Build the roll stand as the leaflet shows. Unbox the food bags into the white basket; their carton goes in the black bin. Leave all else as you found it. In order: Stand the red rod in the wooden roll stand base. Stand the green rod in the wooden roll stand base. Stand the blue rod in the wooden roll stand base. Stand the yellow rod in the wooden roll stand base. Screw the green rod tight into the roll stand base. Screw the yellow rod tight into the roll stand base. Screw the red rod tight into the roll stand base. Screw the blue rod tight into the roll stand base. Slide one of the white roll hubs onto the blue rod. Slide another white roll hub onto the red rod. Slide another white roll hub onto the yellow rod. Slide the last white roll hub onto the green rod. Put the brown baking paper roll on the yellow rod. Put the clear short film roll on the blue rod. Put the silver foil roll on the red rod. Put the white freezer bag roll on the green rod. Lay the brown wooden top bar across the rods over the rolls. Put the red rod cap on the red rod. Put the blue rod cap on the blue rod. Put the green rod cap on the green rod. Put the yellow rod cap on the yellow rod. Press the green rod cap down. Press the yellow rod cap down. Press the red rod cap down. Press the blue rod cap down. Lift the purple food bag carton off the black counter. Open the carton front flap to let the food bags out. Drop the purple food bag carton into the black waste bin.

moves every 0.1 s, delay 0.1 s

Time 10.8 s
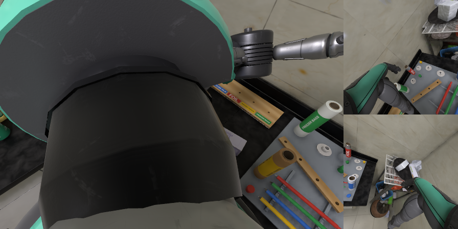C554 R640548185500600501592500538096t515488623i521606624m504606625r487607622l472604602e555511119 L612565304500600499408500461096t515512623i523394624m506394625r490460566l479461560e525560331 E566554

E367466
E380469
E408477
hold
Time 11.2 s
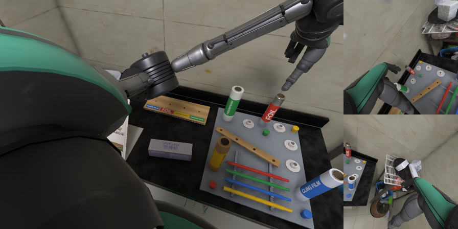C547 R645550252500600500565500576096t515488623i521606624m504606625r487607622l472604602e599514155 L566567346501600500436500423096t515512623i523394624m506394625r490460566l479461560e477562331 E539547

hold
hold
hold
hold
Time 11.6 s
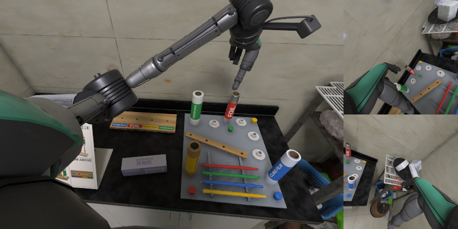C545 R641550272500600500554500584096t515488623i521606624m504606625r487607622l472604602e608514169 L550568354501600500447500415096t515512623i523394624m506394625r490460566l479461560e463563327 E531545

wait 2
Le503504498
Le511514492
Le520524484
L501500499e525527479
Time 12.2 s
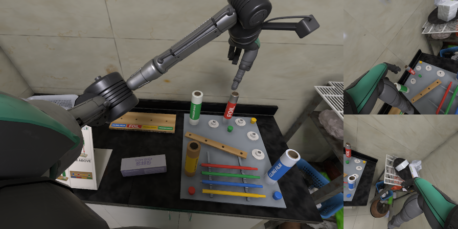C545 R641550272500600500554500584096t515488623i521606624m504606625r487607622l472604602e608514169 L550567354501600500447500415096t515512623i523394624m506394625r490460566l479461560e467568324 E531545

Le527525477
Le528522476
L500499500e528519474
Le526515476
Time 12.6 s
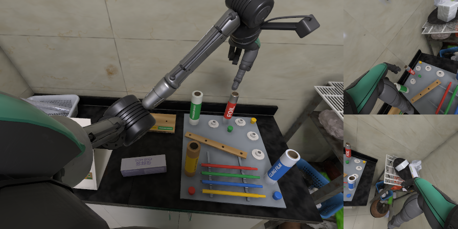C545 R641551272500600500554500584096t515488623i521606624m504606625r487607622l472604602e608514169 L550568354501600499447500415096t515512623i523394624m506394625r490460566l479461560e478577314 E531545

hold
hold
hold
hold
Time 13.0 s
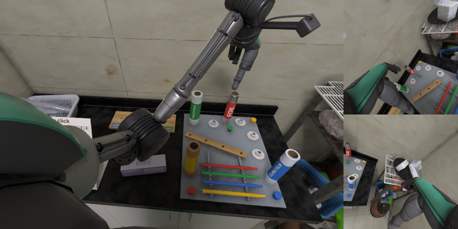C545 R641550272499600500554500584096t515488623i521606624m504606625r487607622l472604602e608514169 L550567354501600500447500415096t515512623i523394624m506394625r490460566l479461560e482579311 E531545

hold
L502520496500497500500t500495501i500508501m500505500e488508499
L505541491500494500500t500490501i500514501m500511500e475514500
L506554488500492500500t500489501i501514500m500512500e467514501
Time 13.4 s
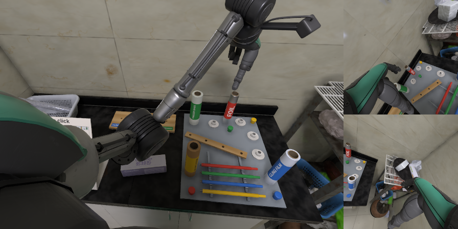C545 R641550272500600500554500584096t515488623i521606624m504606625r487607622l472604602e608514169 L551575353500600500450500413091t515507624i523403626m506399625r490460566l479461560e477582311 E531545

L506555489500491500500t500487500i501511500m500512500e470511502
L506557489500491499500t500488500i500512500m500512500e479513495
L506557488500491499500t500488500i500513500m500512500
L507556488500491500500t500487500i500512500m500512500
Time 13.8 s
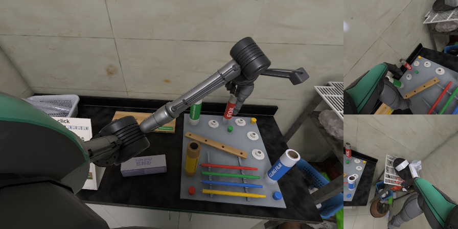C545 R641550272500600500554500584096t515488623i521606624m504606625r487607622l472604602e608514169 L554598348501600500462501408059t515491624i524420625m506415625r490460566l479461560e468588309 E531545

L507555488500491500500t500489500i500512500m500512500e497515482
L507556488500491500500t500490500i500510500m500512500e495509490
L506556488500491499500t500491500i500505500m500510500e496507491
L505556489500491500500t500492500i500503500m500505500e501509487
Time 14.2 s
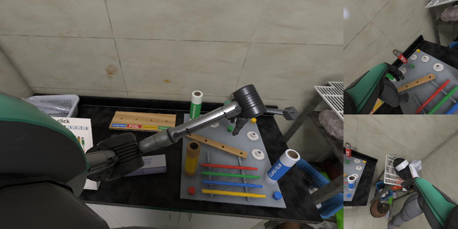C545 R641551272500600500554500584096t515488623i521606624m504606625r487607622l472604602e608514169 L556619344501600500472500404034t515479624i524432625m506429625r490460566l479461560e467593304 E531545

L506555489500491500500t500497500m500503500e507511483
L506556489500491500500e510510482
L507554489500492499500t500494499i499504499m500504499r500500499l500500499e511508482
L505546492500494499500t500498500i499500500m500501500e510505486
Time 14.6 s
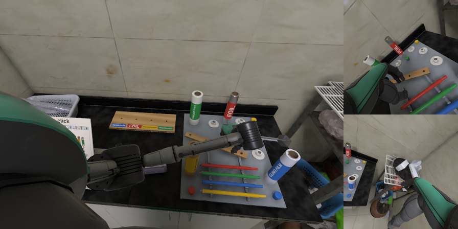C545 R641550272500600500554500584096t515488623i521606624m504606625r487607622l472604602e608514169 L558642339501600500485500401026t515474624i524434625m506433625r490460566l479461560e470596296 E531545

L502538495501496500500i500499500e508503490
L500527499
L500518499l500500501
L500511500
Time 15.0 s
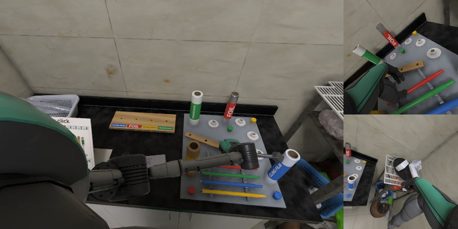C545 R641550272500600500554500584096t515488623i521606624m504606625r487607622l472604602e608514169 L559657337501600500490500401024t515472624i523434625m506434625r490460566l478461559e473597293 E531545

L500507500
hold
L500501500l501500500
L500500500
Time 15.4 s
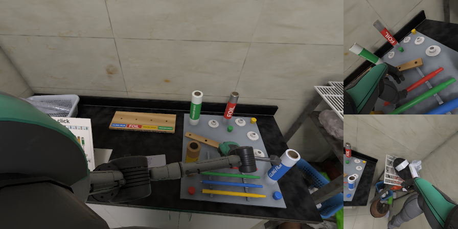C545 R641550272500600500554500584096t515488623i521606624m504606625r487607622l472604602e608514169 L559659337501600500490501401024t515472624i524434625m506434625r490460566l479461560e473597293 E531545

hold
L500501500
L500511498
L500521496500501500500
L500522496
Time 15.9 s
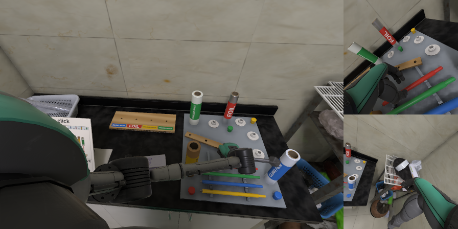C545 R641550272500600500554500584096t515488623i521606624m504606625r487607622l472604602e608514169 L559665336501600500489500401024t515472624i524434625m506434625r490460566l479461560e474597292 E531545

L500516499
L500508500
hold
hold
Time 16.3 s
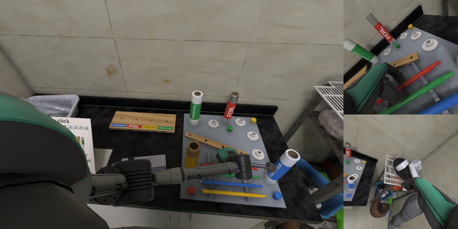C545 R641550272500600500554500584096t515488623i521606624m504606625r487607622l472604602e608514169 L560668336501600500489501401024t515472624i524434625m506434625r490460566l479461560e475597291 E531545

L499501500t500497500i500502500m500503500
L499503500t500495500i500504500m500505500
Lt500495500i500504500m500505500
Lt500495500i500505500m500505500
Lt500495500i500505500m500505500
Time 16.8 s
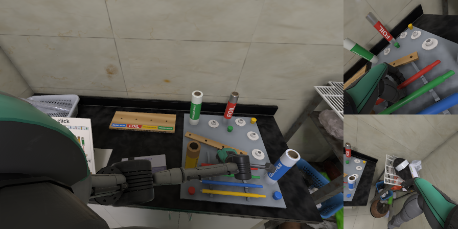C545 R641550272500600500554500584096t515488623i521606624m504606625r487607622l472604602e608514169 L559669336501600500489501401013t515467625i524438625m506440626r490460566l479461560e475598291 E531545

Lt500495500i500505500m500505500
Lt500500499m500500499
Lt501490497i499503499m500504498l500500499
L500500500t502481493i498507497m500509496r500500497l500500497
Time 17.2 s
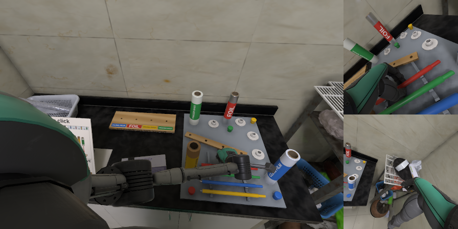C545 R641550272500600500554500584096t515488623i521606624m504606625r487607622l472604602e608514169 L559669336501600500489500401010t515466624i523441626m506441626r490460565l479461559e475598291 E531545

Lt503474490i498511495m500512494
Lt502476490m499512494r500500497l501500497
L500498500r500500497
L500490500l501499498
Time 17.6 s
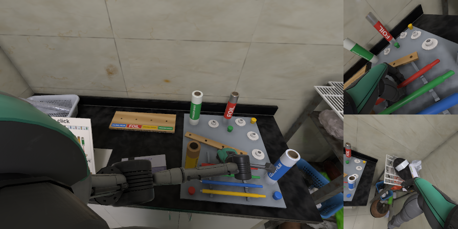C545 R641550272500600500554500584096t515488623i521606624m504606625r487607622l472604602e608514169 L559669336501600500489501401007t515464624i524442625m506442625r490460562l479461556e475598291 E531545

L500479500r500500497l500500498
L500465500
L499454500t502477491r500499497l500500498e490498510
L499447501
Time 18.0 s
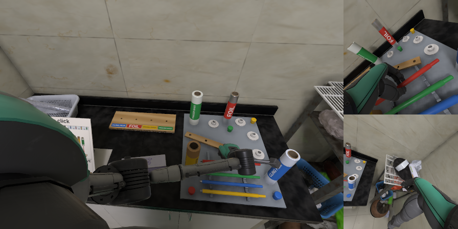C545 R641550272499600500554500584096t515488623i521606624m504606625r487607622l472604602e608514169 L559653336501600501489501401007t515464624i524442625m506442625r490460558l479460553e472598293 E531545

L500445501
L500445501r500499499l500499498
L500445500
L500445500
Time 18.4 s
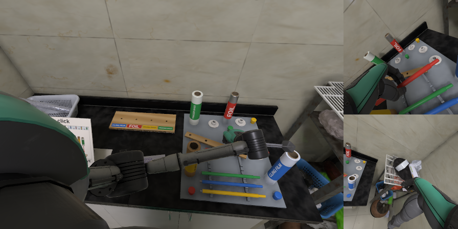C545 R641550272499600500554500584096t515488623i521606624m504606625r487607622l472604602e608514169 L559634336501600501489501401007t515464624i524442625m506442625r490459557l478459551e471596296 E531545

L500444500r499499499l500499499e508489513
L500445500e509487514
L499445501e512486513
L500445501e515485512
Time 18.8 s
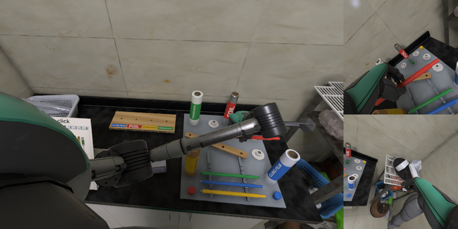C545 R641551272500600500554500584096t515488623i521606624m504606625r487607622l472604602e608514169 L559611336501600501489501401007t515464624i524442625m506442625r490458556l478458551e475591301 E531545

L500445501e517483512
L500445500e518481512
L501447500e525488499
L500465500e522497489
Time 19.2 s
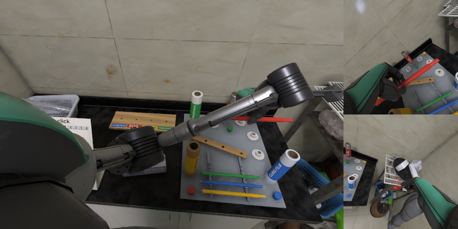C545 R641551272500600500554500584096t515488623i521606624m504606625r487607622l472604602e608514169 L559589337501600501489501401007t515464624i524442625m506442625r490458556l478458551e483585304 E531545

hold
hold
L500500501500500500500
L499500501
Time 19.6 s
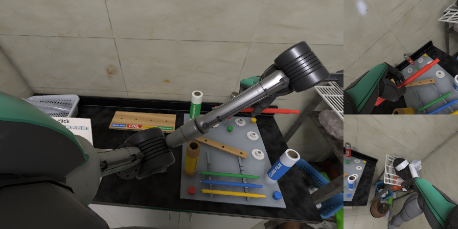C545 R641550272500600500554500584096t515488623i521606624m504606625r487607622l472604602e608514169 L559585337501600500489500401007t515464624i524442625m506442625r490458556l478458551e486585302 E531545

L492499502500498497500
L483498504500496495500e489511494
L470496508499493491500
L460495511499490487500
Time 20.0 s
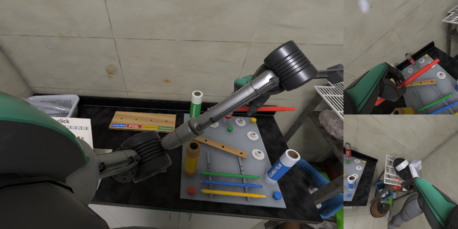C545 R641551272499600500554500584096t515488623i521606624m504606625r487607622l472604602e608514169 L551584339511599500496500400007t515464624i524442625m506442625r490458556l478458551e481589301 E531545

L454497513500488485500
L452499514501487485500e455517498
L452501515502487485500e448513501
L453501516503488484500e450513493
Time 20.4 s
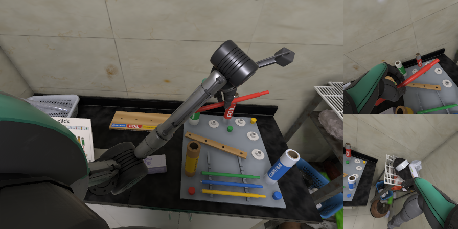C545 R641551272499600500554500584096t515488623i521606624m504606625r487607622l472604602e608515169 L534584345530595504512501401007t515464624i524442625m506442625r490458556l478458551e464596299 E531545

L455503517503488484500
L456505517503488485500
L456507518504488485500
L457509519505488485500
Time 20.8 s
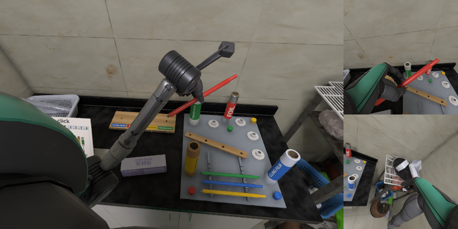C545 R641550272499600500554500584096t515488623i521606624m504606625r487607622l472604602e608514169 L515585354551584516531500405007t515464624i524442625m506442625r490458556l478458551e447602289 E531545

L458512520506487486500
L458514521506487486500
L459515521507487486500e475503459
L461517522508487486500e480501460
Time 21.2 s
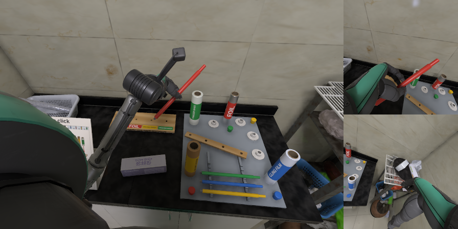C545 R641550272499600500554500584096t515488623i521606624m504606625r487607622l472604602e608514169 L500590362562572531545500411007t515464624i524442625m506442625r490458556l478458551e435605273 E531545

L462519523509487487500
L462521524509487487500e490499467
L463523526510488487500e496500472
L464524527510488487500e511503475
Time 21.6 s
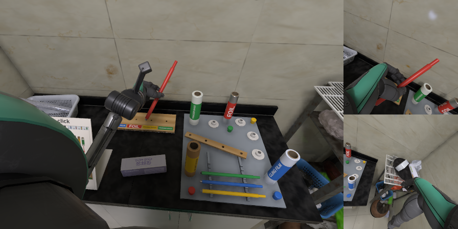C545 R641551272499600500554500584096t515488623i521606624m504606625r487607622l472604602e608514169 L484598373567555550560500420007t515464624i524442625m506442625r490458556l478458551e430605260 E531545

L465527528511487488500e522505481
L466528529511487488500
L467531530512487489500
L468532532512487489500
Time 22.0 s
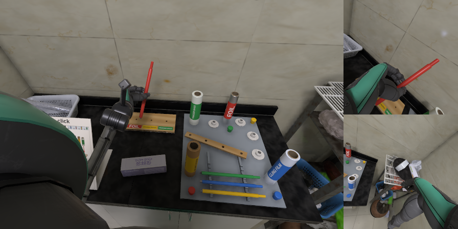C545 R641550272500600500554500584096t515488623i521606624m504606625r487607622l472604602e608514169 L468610388563532571574500433007t515464624i524442625m506442625r490458556l478458551e438607255 E531545

L469535533513487490500
L470536534513487491500
L473539534513487491500
L476539533512488492500
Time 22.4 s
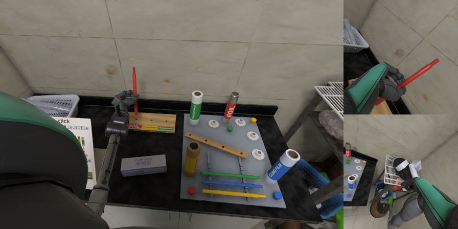C545 R641550272500600500554500584096t515488623i521606624m504606625r487607622l472604602e608514169 L455625402553510584585501447007t515464624i524442625m506442625r490458556l478458551e456608264 E531545

L484537527510491494500e525492545
L490533519507494496500t501477491i498511496r500499500e507493538
L495525511503496498500e498495525
L498517504e496497514
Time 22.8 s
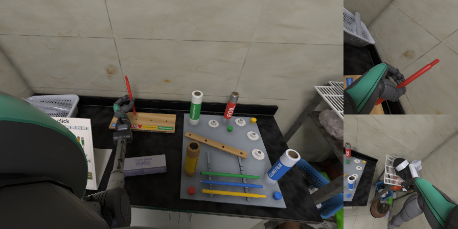C545 R641550272500600500554500584096t515488623i521606624m504606625r487607622l472604602e608514169 L450636408547500588588501453007t515464624i523442625m506442625r490457556l478458551e461605279 E531545

L501511501e496498507
L502508500e497499504
Le498500502
hold
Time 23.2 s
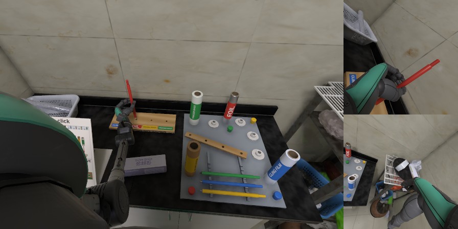C545 R641550272500600500554500584096t515488623i521606624m504606625r487607622l472604602e608514169 L451639408546500589589500454007t515464624i523442625m505442625r490457556l478458551e459605281 E531545

hold
L499500500
hold
L500502501
L502505502
